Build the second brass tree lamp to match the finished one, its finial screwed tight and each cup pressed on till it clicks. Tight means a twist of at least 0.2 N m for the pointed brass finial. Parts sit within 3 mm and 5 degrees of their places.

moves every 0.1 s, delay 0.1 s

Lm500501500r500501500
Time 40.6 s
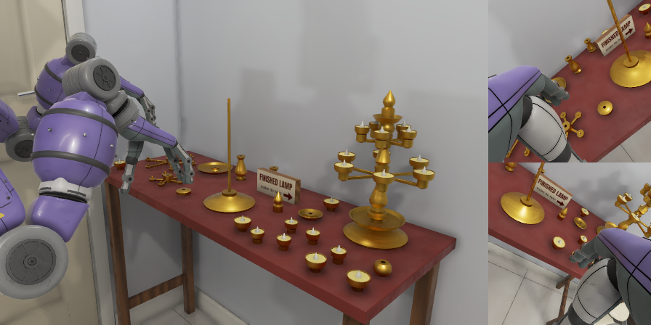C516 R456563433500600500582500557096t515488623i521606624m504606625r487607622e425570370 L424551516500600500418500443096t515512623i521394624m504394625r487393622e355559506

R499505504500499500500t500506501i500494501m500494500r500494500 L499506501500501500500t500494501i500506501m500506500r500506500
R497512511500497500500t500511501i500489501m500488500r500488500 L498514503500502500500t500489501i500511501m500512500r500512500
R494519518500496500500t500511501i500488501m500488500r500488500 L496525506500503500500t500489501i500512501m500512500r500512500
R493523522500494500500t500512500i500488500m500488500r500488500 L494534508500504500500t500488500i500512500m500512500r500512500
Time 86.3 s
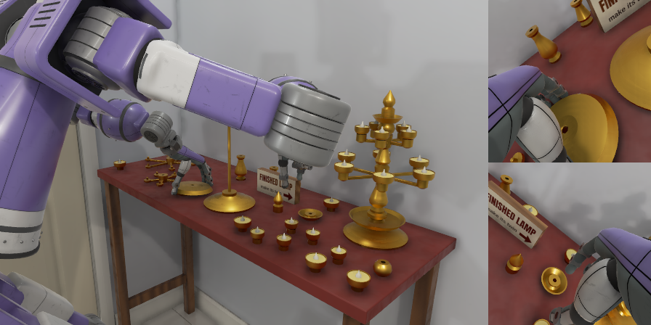C516 R528575473500600500566500575029t517517625i521583625m505540564r490538559e519524379 L462603534500600500426500432096t515520619i521391623m504390624r488393621e372542540

Lt500497500i500506503m500505501r500504500
Lr500502501
Lt500496501i500509504m500508502
Lr500502501
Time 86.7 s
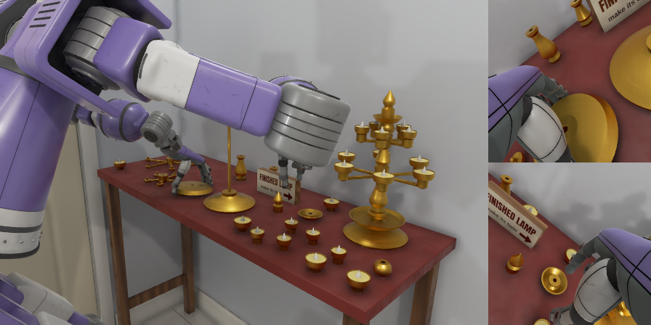C516 R528575473500600500566500575029t517517625i521583625m505540564r490538559e519524379 L462603534500600500426500433096t515519619i521392623m504391624r487394621e372542540

Lt499495502r500501500
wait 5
Li499505502m501505501r500501500
hold
hold
L499501499
L499499499
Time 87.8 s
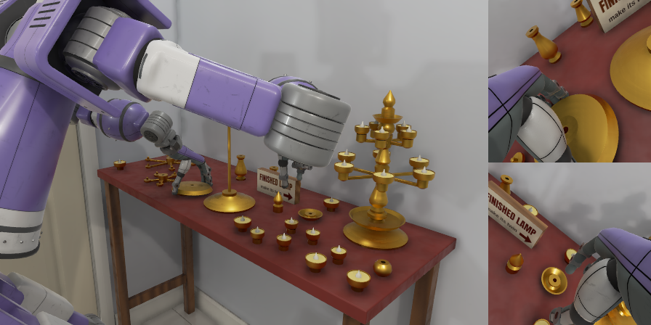C516 R528575473500600500566500575029t517517625i521583625m505540564r490538559e519524379 L462602534500600500426500432096t515518620i521393624m504391625r487395621e372542540

L499496499
L499494500t499497500i499507502m500506501r500502501
L499493500
L500492500t500497501i500505501m500505500
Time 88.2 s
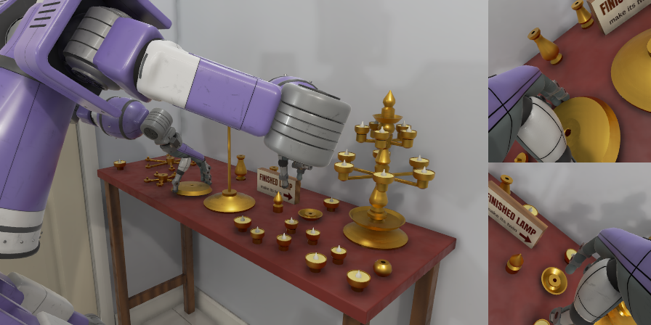C516 R528575473500600500566500575029t517517625i521583625m505540564r490538559e519524379 L462600533499600499426499433096t514515620i521397625m504395625r487396622e372541540

L500493500t501496502m500502500
L500495500t501495502i501501501m500501500
L500498500t501503500i501495499m500497500r500498499
Lt500501501
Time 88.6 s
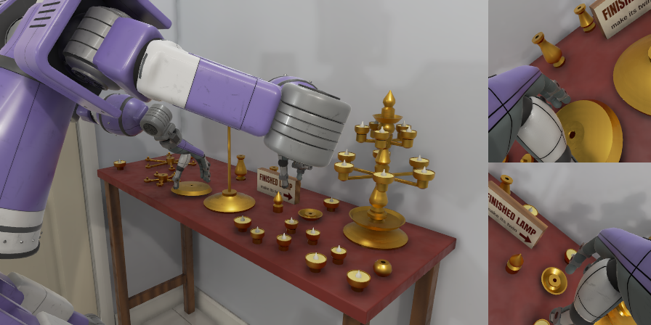C516 R528575473500600500566500575029t517517625i521583625m505540564r490538559e519524379 L461598533499600499426499432096t515511622i521400626m504398625r487397622e372540541

Lt500501501
Lt500497502
Li500501500
Lt500503499i500496498m500495498r500495498
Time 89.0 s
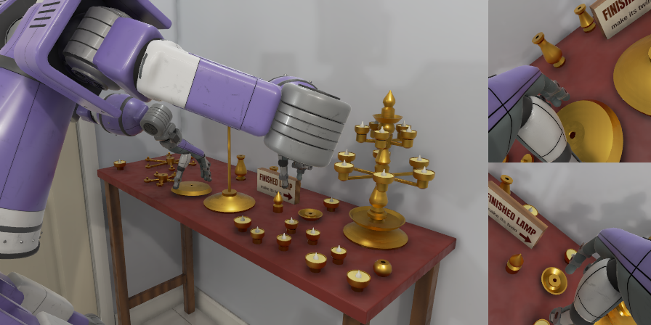C516 R528575473500600500566500575029t517517625i521583625m505540564r490538559e519524379 L461598533499600499426499432096t515512623i521396625m504396625r487395621e372540541

Lt500512494i500487493m500487493r500487493
Lt503518490i500484491m500483490r500483490
Lt500514491i500486491m500486491
Lt501507495i500491494r500493495
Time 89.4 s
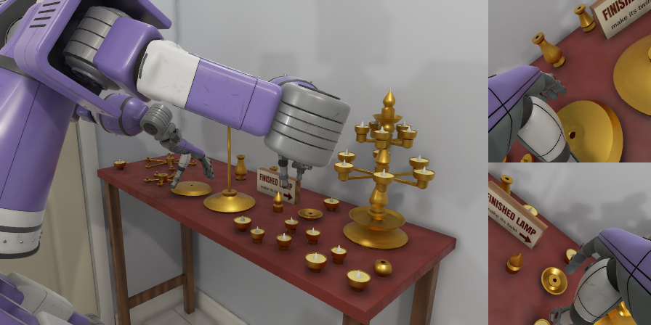C516 R528575473500600500566500575029t517517625i521583625m505540564r490538559e519524379 L461598533499600499426499432096t517525616i521383618m504381618r487381614e372540541

Lt498503498
Lt499501499
hold
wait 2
L500503501499500502500
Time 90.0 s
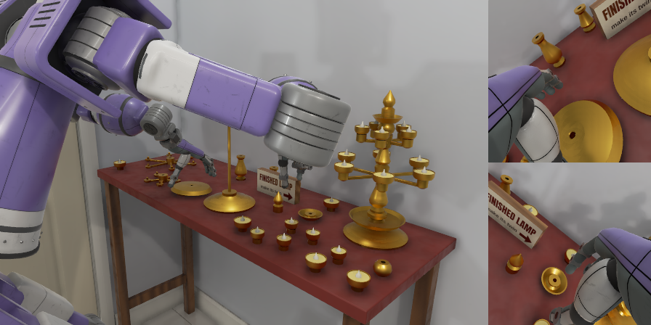C516 R528575473500600500566500575029t517517625i521583625m505540564r490538559e519524379 L461598533499600499426499432096t515529613i521377613m504377614r487377610e372540541

L501507502497500503500
L501508502497500503500
L501507501
L501507500
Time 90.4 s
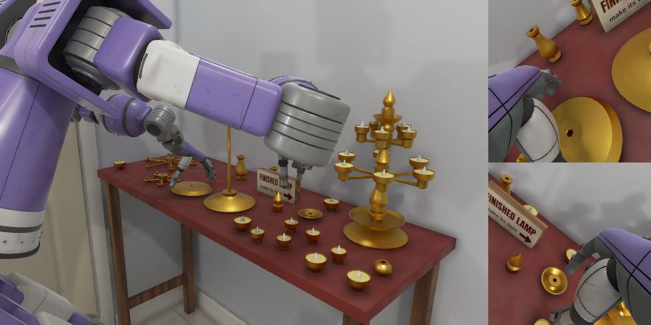C516 R528575473500600500566500575029t517517625i521583625m505540564r490538559e519524379 L462600534495600496426494433096t515529613i521377613m504377614r487377610e373541541

L500507500
L500505500
hold
hold
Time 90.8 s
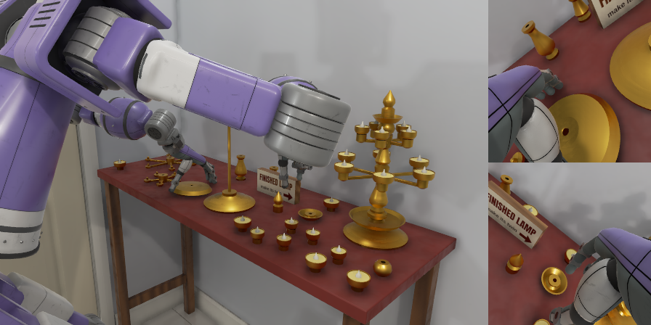C516 R528575473500600500566500575029t517517625i521583625m505540564r490538559e519524379 L462603534495600496426494433096t515529613i521377613m504377614r487377610e373542540

hold
Lt500494503i500508505m500506504r500505504
Lt500489507i500513509m500511508r500510508
Lt500488507i500514509m500512508r500511508
Li500513507m500512507r500512507
Li500511504m500514505r500513504
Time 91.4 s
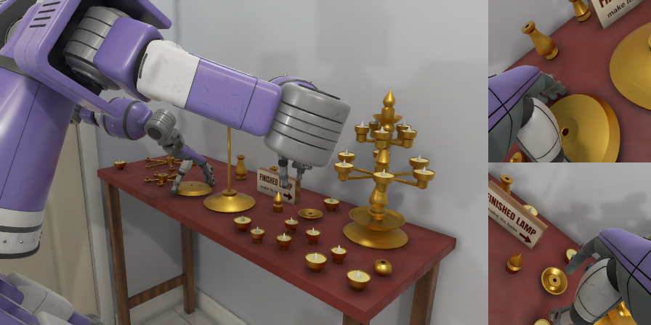C516 R528575473500600500566500575029t517517625i521583625m505540564r490538559e519524379 L462603534496600496426494433096t515521619i521388621m504384620r487385617e373542540

Lt500507496i500506502m500514504r500512503
Lt500506496i499500500m500502500r500504501
L498503499t500498499i499503501m500501500
hold
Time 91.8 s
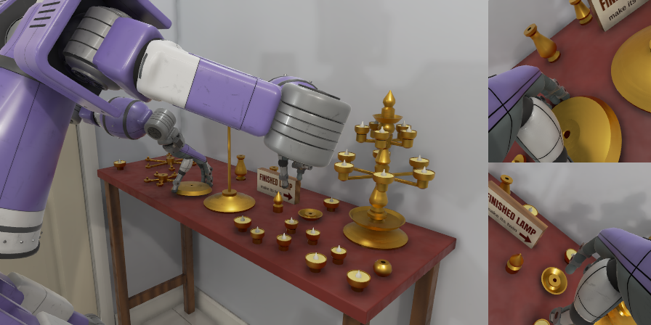C516 R528575473500600500566500575029t517517625i521583625m505540564r490538559e519524379 L462602534497600497426495433096t515524617i521395624m504391624r487398622e373542540

hold
Lt500498501r500501500
hold
hold
hold
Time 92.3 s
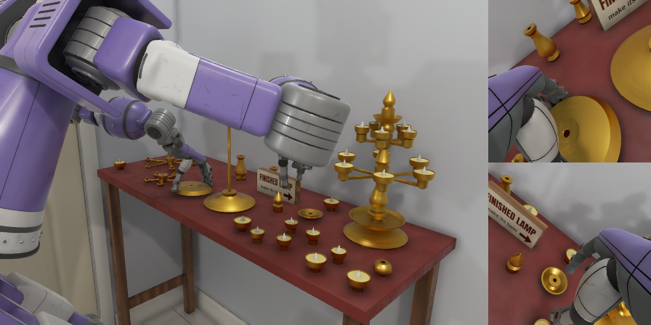C516 R528575473500600500566500575029t517517625i521583625m505540564r490538559e519524379 L462602534496600497426495433096t515519618i521395624m504390623r487397622e373542540

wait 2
L499502500i500502500
L499501500i500501500m500501500
Lt500501499i500499499m500499499r500499500
Lt500503499i500498499m500498499r500498500
L499501499500500500500t500504498i500497498m500497498r500497500
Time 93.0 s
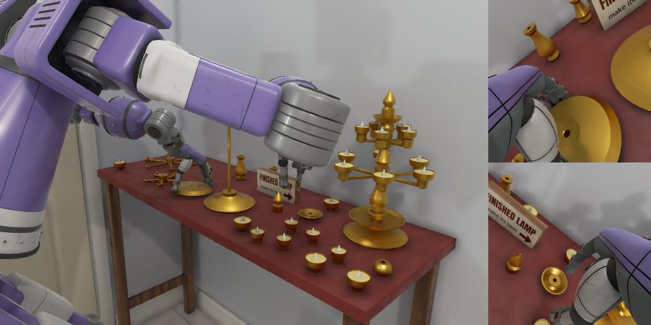C516 R528575473500600500566500575029t517517625i521583625m505540564r490538559e519524379 L462602534496600496426495433096t516519618i521394624m504390623r487397621e373542540

L499500499501500499500i500497499m500496498r500497500
L499500499502500498500t500503498i500496498m500495497r500496499
L500499500502500497500t500503499i500495497m500494497r500495498
L500499500502500497500t500503498i500490493m500493495r500491495
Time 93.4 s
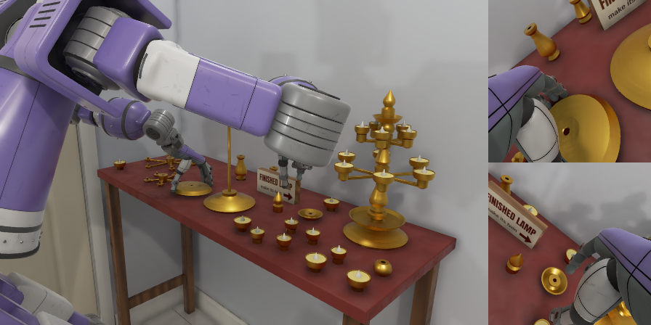C516 R528575473500600500566500575029t517517625i521583625m505540564r490538559e519524379 L461602534497600498426497433096t516523616i521390622m504386620r487393621e372542540

L500500500502500498500i500491494r500488492
L500500499502500498500r500490493
L500500499502500498500t499501500r500493495
L500500500502500498500i500499499
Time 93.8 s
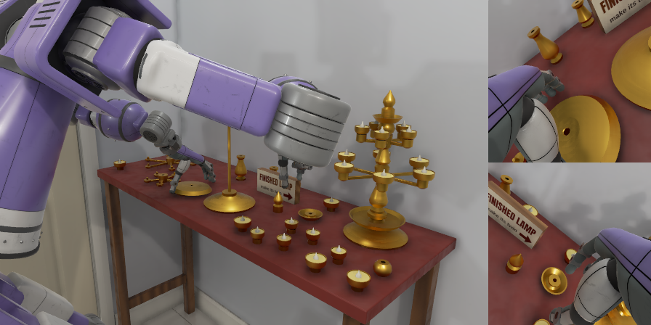C516 R528575473500600500566500575029t517517625i521583625m505540564r490538559e519524379 L462602534501600501426501433096t515526615i521380615m504379616r487381614e371542539

L500500500502500498500t500502499
L499501500502500498500
L499503500501500498500
L500502500501500499500
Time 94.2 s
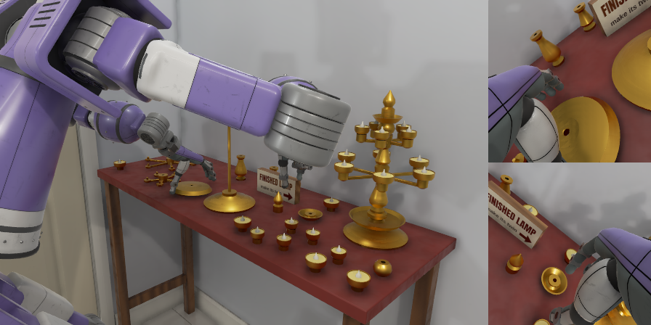C516 R528575473500600500566500575029t517517625i521583625m505540564r490538559e519524379 L462602534504600504426505433096t515527614i521380614m504379615r487378612e370543539

hold
hold
L500500500
Lt500497502i500501501m500502502r500503502
Lt500492505i500507505m500507505r500508506
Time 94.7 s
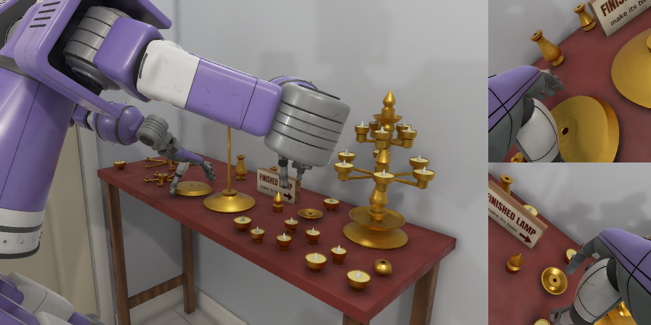C516 R528575473500600500566500575029t517517625i521583625m505540564r490538559e519524379 L462603534505600505426507433096t515527614i521379614m504379615r487378612e370543539

Lt500488507i500511507m500511508r500512508
Li500511508m500512508r500512507
Lt500501500i500511506m500512505r500513505
Lt500506495i500511504m500512502r500511502
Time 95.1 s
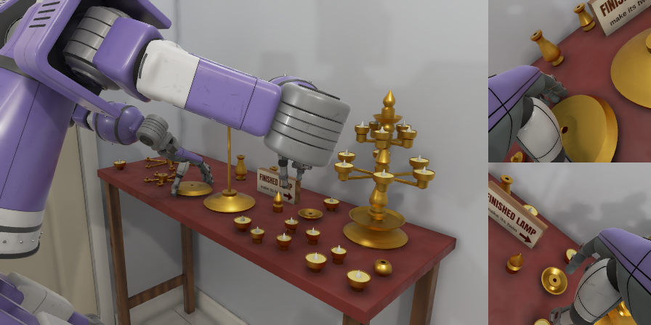C516 R528575473500600500566500575029t517517625i521583625m505540564r490538559e519524379 L461603534505600504426506433096t515520619i521390622m504390624r487391620e370543539

Lt500501498i500502500m500501499r500503501
Lt500489503i499504501m500502500
Lt501479507i499508502m500503501
Lt501479507i499511503m500506502
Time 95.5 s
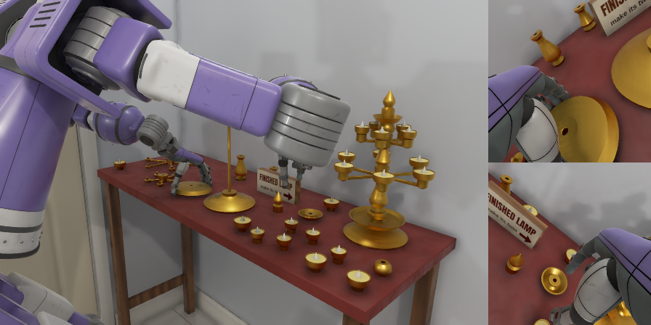C516 R528575473500600500566500575029t517517625i521583625m505540564r490538559e519524379 L462603534505600505426507433096t515521618i521395624m504394624r487396622e370543539

Lt501483505i500512502m500508501
Lm500509501
hold
Lt500484505i499511503
hold
Lt500483505i499514504m500510502r500502500
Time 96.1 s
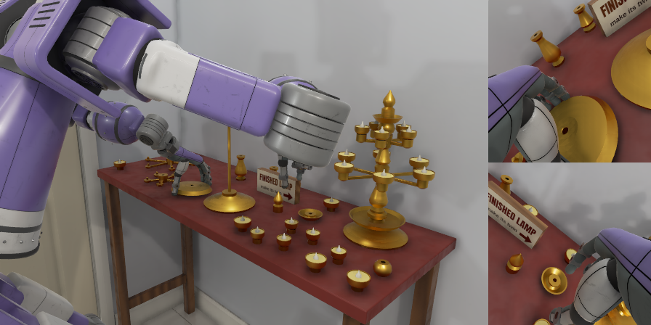C516 R528575473500600500566500575029t517517625i521583625m505540564r490538559e519524379 L462602534505600505426507433096t515519619i522396624m504395625r487396622e370543539

Lt500481505r500503500
hold
hold
L500502501498500502500
L501500502497500503500
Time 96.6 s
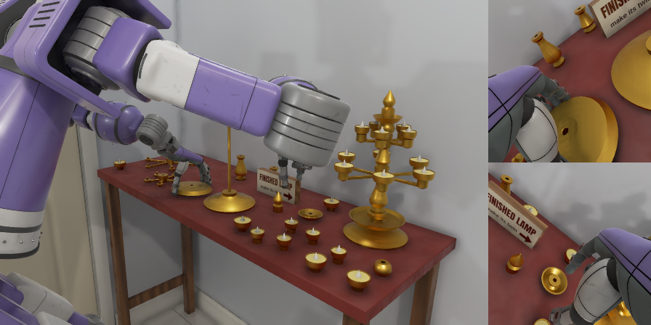C516 R528575473500600500566500575029t517517625i521583625m505540564r490538559e519524379 L462602534505600505426507433096t515519619i521397625m504395625r487398622e369543539

L501500502497499504500t499485505i499512503m501509501e506495505
Re501497500 L501500502496499505500t499492503i499508502m501507501
L501499502495500505500t498498501i499503501m501504500
L500499502495500505500t499502499i500499500m501501500
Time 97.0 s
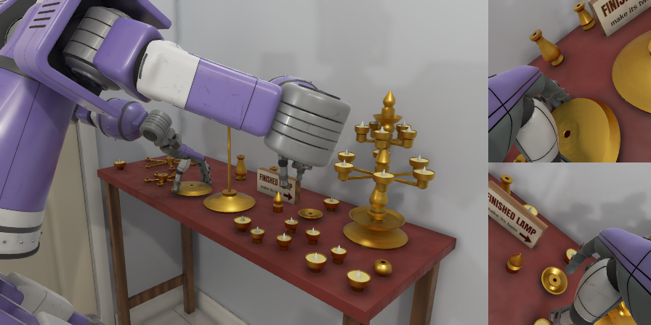C516 R528575473500600500566500575029t517517625i521583625m505540564r490538559e519523379 L462601534500600500426501432096t515516620i521399626m504397626r487398622e372541540

L500499501496500505500m501500500
L500498500496500505500t501500500i500499500m500499500
L500499500497500503500m499499500
hold
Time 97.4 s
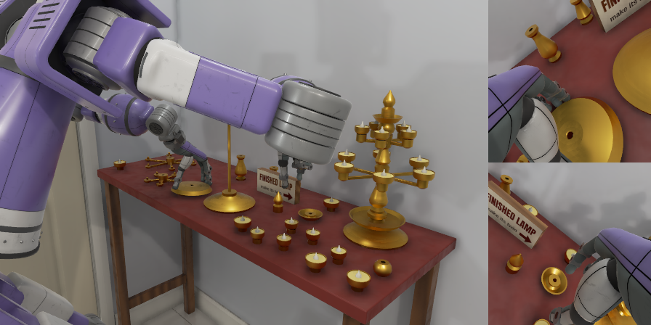C516 R528575473500600500566500575029t517517625i521583625m505540564r490538559e519523379 L462600534493600493427490433096t515517619i521397625m505396626r487398622e375540542

L500500500
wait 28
L500499500
L499496500
L496490500502500498500
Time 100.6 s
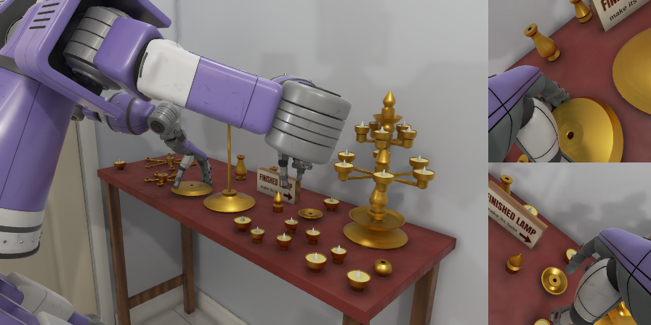C516 R528575473500600500566500575029t517517625i521583625m505540564r490538559e519523379 L462600534493599493427490433096t515516620i521397625m504395626r487398622e375540542

L493485500504500496500
L493483500505500495500t500499501m500501500
L494485500504500495500t500497501i499500500
L496492500502500497500t500509496i500502500m500504500r500502500
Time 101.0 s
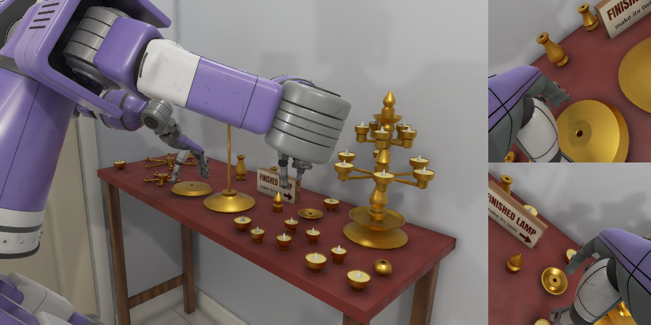C516 R528575473500600500566500575029t517517625i521583625m505540564r490538559e519523379 L460594534498600498426497432096t515516620i521398626m504396626r487398622e371538542

L499498500t500505498i500502500m500504500
Lt500502500m500504500
hold
Lt500498501
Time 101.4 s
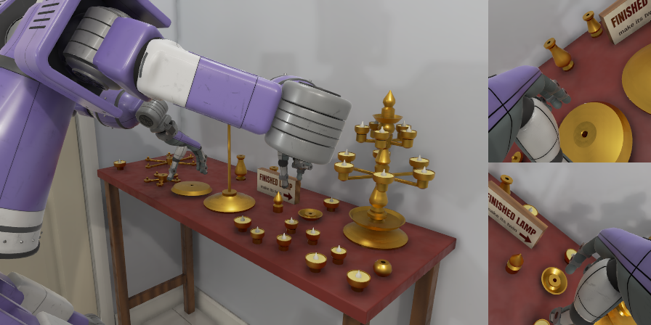C516 R528575473500600500566500575029t517517625i521583625m505540564r490538559e519523379 L459592535500600500426500432096t515521618i521401626m504400626r487400622e369537542

Lt500501500
Lt500502498i500506501m500503500
Lt500509494i500500499m500500499
Lt500504497i500499500m500499500
Lt508497501i501491498m500496500
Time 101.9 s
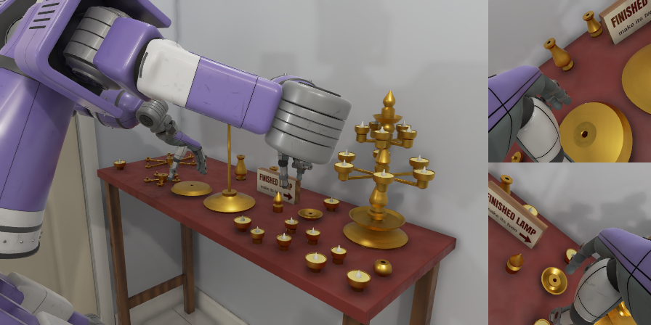C516 R528575473500600500566500575029t517517625i521583625m505540564r490538559e519523379 L459592535500600500426500432096t515522617i521404626m504402625r487400622e369537542

Lt538473506i502480493m500485499r500494499
Lt560443495i504470484m500472495r499483496
Lt556415475i505465476m500460486r497467486
Lt518405458m500461478r496467482
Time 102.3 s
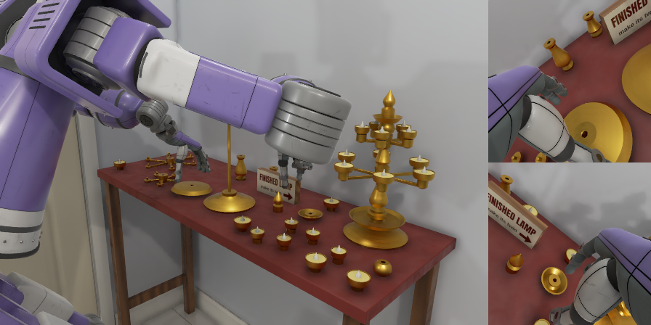C516 R528575473500600500566500575029t517517625i521583625m505540564r490538559e519523379 L459592535500600500426500432096t552501621i523383619m504386624r487393621e369537542

Lt482423461m501479486r497479487
Lt478460480i501494494m501491492r498490492
Lt485487496i498504504m500502502r499495495
Lt493509508i491531522m499529517r500513509
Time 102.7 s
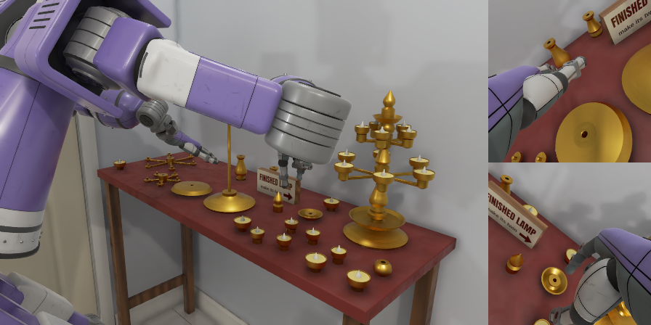C516 R528575473500600500566500575029t517517625i521583625m505540564r490538559e519523379 L459592535500600500426500432033t566402577i527358599m505351606r483361604e369537542

Lt487524513i490564530m499581512r503563516
Lt476537509i493583518m502599474r506595488
Lt466545496i499566504m503572452r507581455
Lt474533494i501536496m503528457r504539450
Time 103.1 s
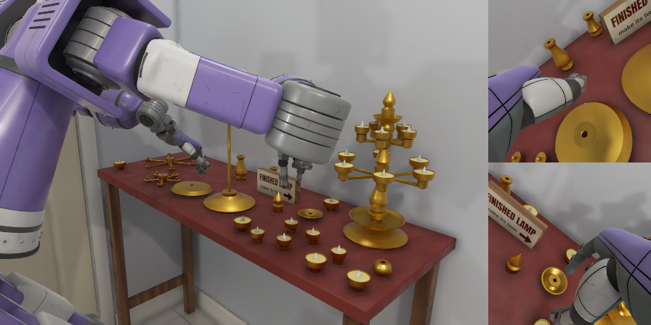C516 R528575473500600500566500575029t517517625i521583625m505540564r490538559e519523379 L459592535500600500426500432000t549422589i516416629m503429618r486421618e369537542

Lt483520493i501512497
Lt494506497i500502499m500501495
Lt498502499i500503499r500500497
L501506500t499501499
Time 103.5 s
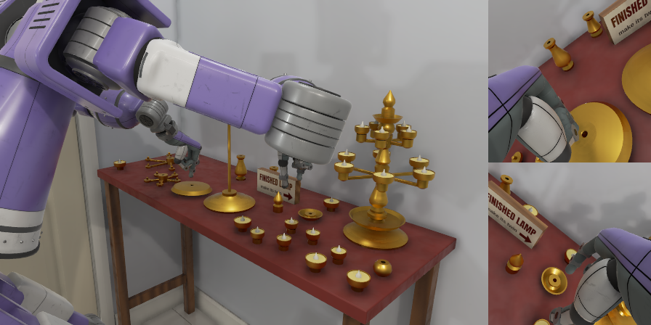C516 R528575473500600500566500575029t517517625i521583625m505540564r490538559e519523379 L459592535500600500426500432000t523455582i517451625m506457575r490460568e369537542

L502514501i500499500
L501516501i500499500
L501512501t499500499
L500509500
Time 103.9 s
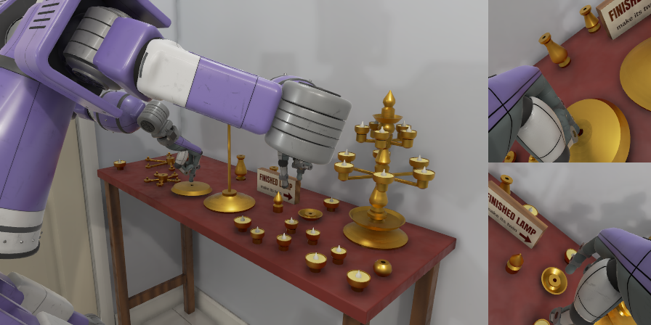C516 R528575473500600500566500575029t517517625i521583625m505540564r490538559e519523379 L460596535500600500426500432000t522456581i517454624m506457574r490460567e369539541

L500508500i500498501
L500506500i500498501
hold
Li499497501
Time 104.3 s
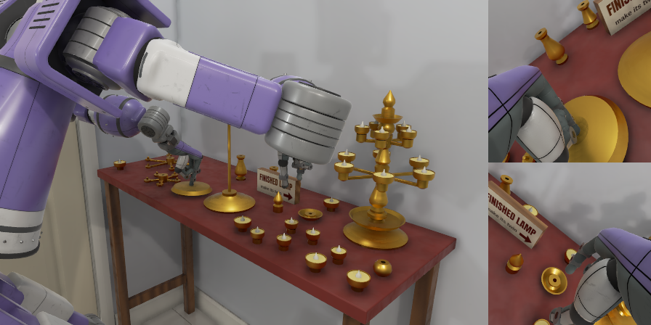C516 R528575473500600500566500575029t517517625i521583625m505540564r490538559e519523379 L460599535500600500426500432000t521457581i518455624m506457574r490460567e369540541

Li499496501
hold
L499503496
L498503492
L498503489i499495501
L498504488i499495502
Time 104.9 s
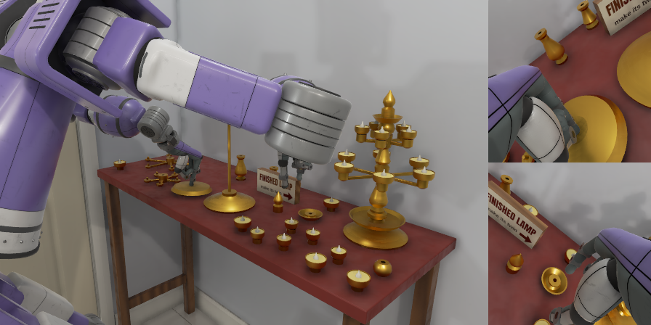C516 R528575473500600500566500575029t517517625i521583625m505540564r490538559e519523379 L460599534501600500426501432000t521456580i517453624m506457574r490460567e369541540

L497504487
L496503487e501502499
L496504486e501502499
L496504487i500502499e501503498
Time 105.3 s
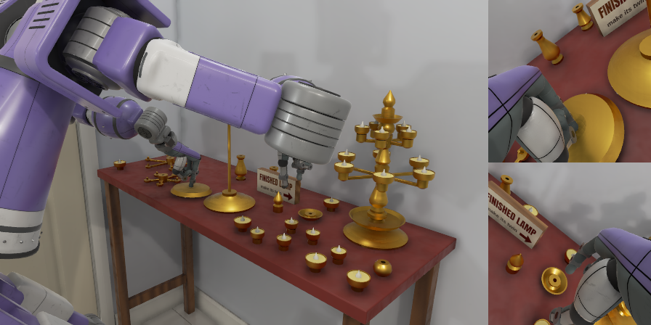C516 R528575473500600500566500575029t517517625i521583625m505540564r490538559e519523379 L459599529501600500426501432000t521456580i516448626m506457574r490460567e370542540

L495505486i500503499
L494505486i501505499
L494504487i500502500
L494504487i500503499
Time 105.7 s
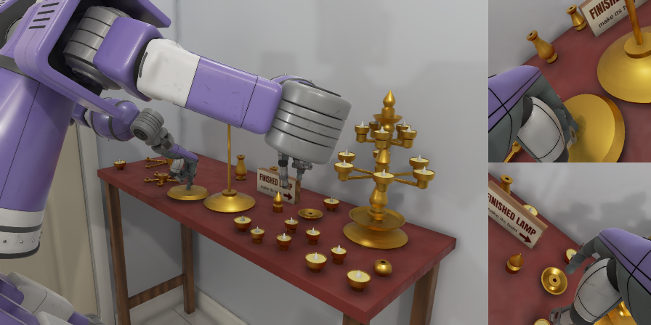C516 R528575473500600500566500575029t517517625i521583625m505540564r490538559e519523379 L458599525501600500427501432000t521456580i517449626m506457574r490460567e370543539

L494504487
L494504487
L494504487i500502499
L495504488
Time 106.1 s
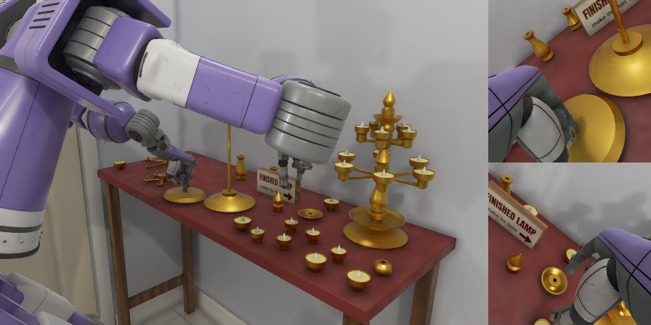C516 R528575473500600500566500575029t517517625i521583625m505540564r490538559e519523379 L456599520501600500426501432000t521456580i517450625m506457574r490460567e369544538

L496504491i500503499
Li500504499
hold
hold
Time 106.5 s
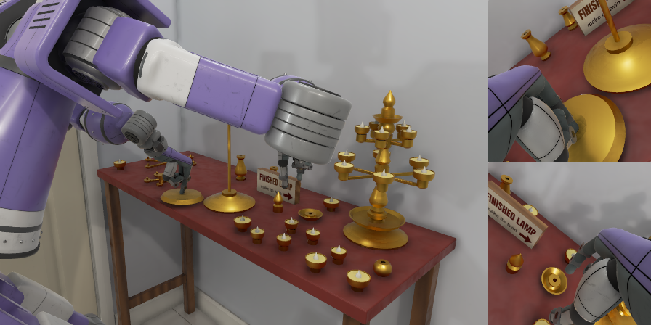C516 R528575473500600500566500575029t517517625i521583625m505540564r490538559e519523379 L455599518501600500426501432000t521456580i517450625m506457574r490460567e369545537

L499504495i501504498
L499504491
L499503490i500504499
L500502492i500499501
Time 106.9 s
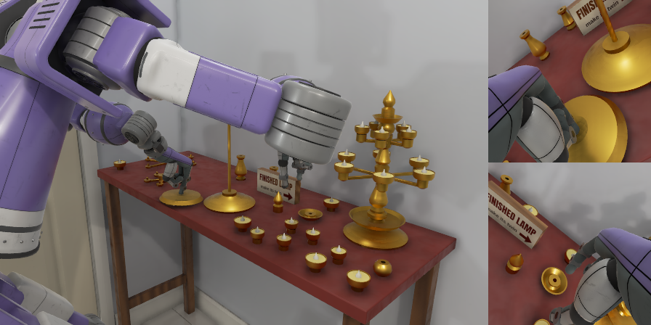C516 R528575473500600500566500575029t517517625i521583625m505540564r490538559e519523379 L455599516501600500426500432000t521456580i518454623m506457574r490460567e370546537

L500502494
L500502496i500501499
L500498498i500501499
L500494499
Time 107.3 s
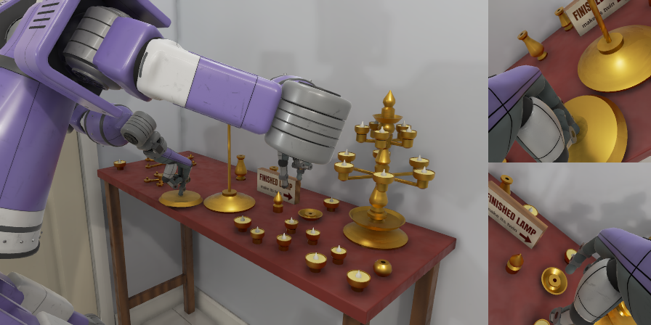C516 R528575473500600500566500575029t517517625i521583625m505540564r490538559e519523379 L455599514500600500426500432000t521456580i517453624m506457574r490460567e370547536

L498489499i500503499
L497485499i500502500e501493505
L496485498i500501500
L496487498i500498501
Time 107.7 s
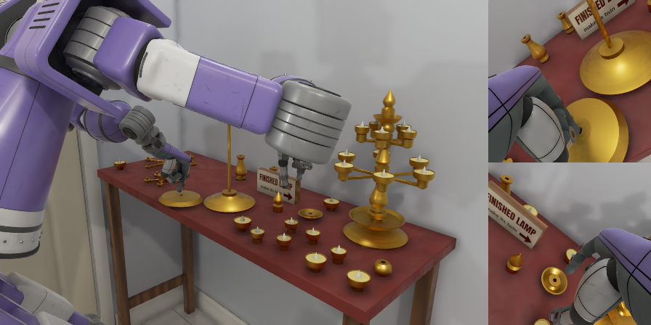C516 R528575473500600500566500575029t517517625i521583625m505540564r490538559e519523379 L454595514500600500426500432000t521456580i518455623m506457574r490460567e371546537

Li500497501
L499498500i500498501
Li499498501
hold
hold
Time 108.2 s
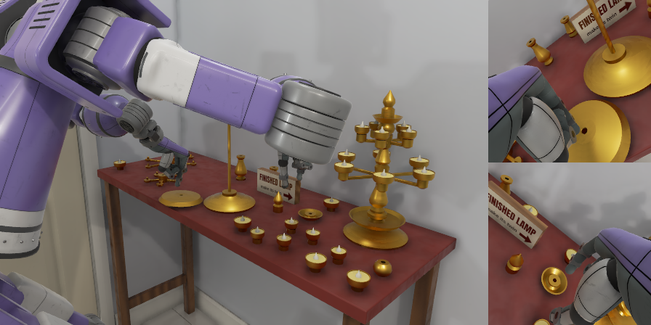C516 R528575473500600500566500575029t517517625i521583625m505540564r490538559e519523379 L453592513500600500426500432000t521456580i517453624m506457574r490460567e370544538

Lt500499507i499491502
Lt498507528i498476505
Lt495531543i496455503
Lt495550535i499454499
Lt496549516i500463495
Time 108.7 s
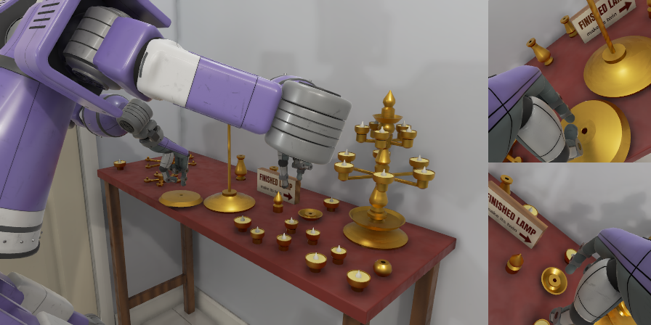C516 R528575473500600500566500575029t517517625i521583625m505540564r490538559e519523379 L453592513500600500426500432017t518471617i514422629m506457574r490460567e370544538

Lt499527502
Lt499511498
Lt499504499
hold
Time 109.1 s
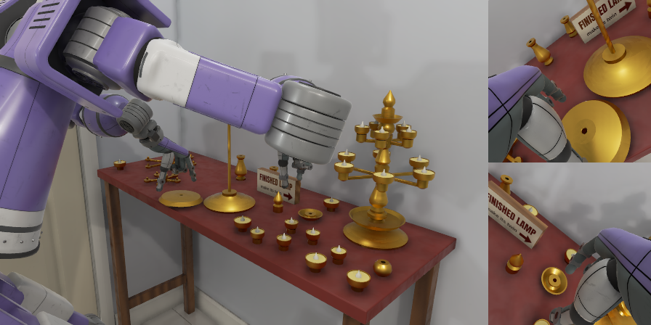C516 R528575473500600500566500575029t517517625i521583625m505540564r490538559e519523379 L453592513500600500426500432070t515511623i515395624m506457574r490460567e370544538

hold
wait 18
L499501498502500498500t501495501i500509501
L497502496504500497500t501490501i500514501
L496503495504500496500t500486501i500516501
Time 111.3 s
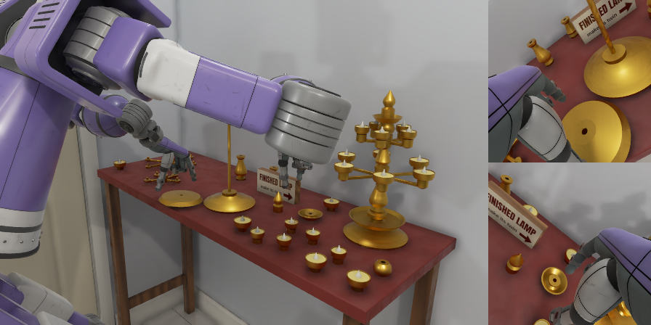C516 R528575473500600500566500575029t517517625i521583625m505540564r490538559e519523379 L453592513502600502426503432067t515510623i515400625m506457574r490460567e370545537

L496504495503500496500t500488501i500507501
L496504495504500496500i500504500
L495504495504500496500i500502500
L496503496504500496500t500499498
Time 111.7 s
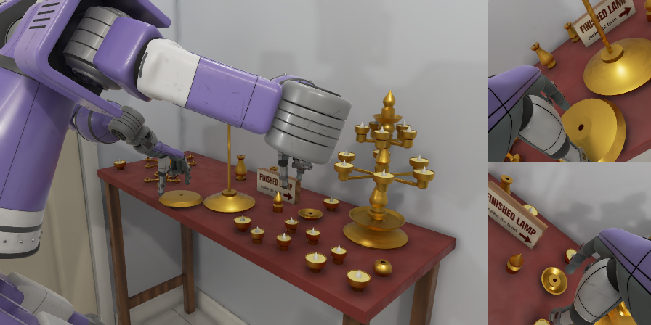C516 R528575473500600500566500575029t517517625i521583625m505540564r490538559e519523379 L451593511508599507427511433046t515495626i515412625m506457574r490460567e367547535

L496504496503500496500t500503499i500504500r500500499
L496504495503500496500t500496500i500508500m500500498r500500498
L495504495504500496500t500498500i500499500m500499500r500500499
L496503496504500496500m500500501r500500501
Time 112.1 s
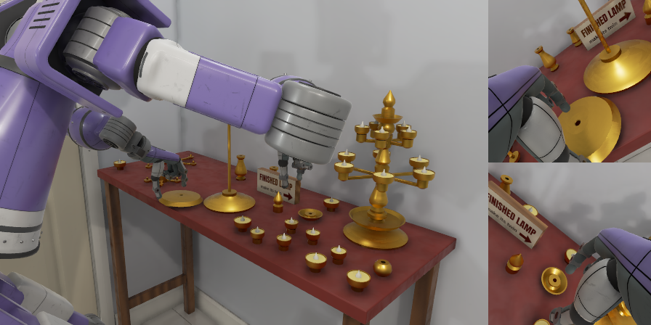C516 R528575473500600500566500575029t517517625i521583625m505540564r490538559e519523379 L450595509513598512427518433045t515496625i515416625m506457574r490460566e365549534

L497504497504500496500m500500501r500500501
L497505497503500497500
L497505497502500498500
L499506498
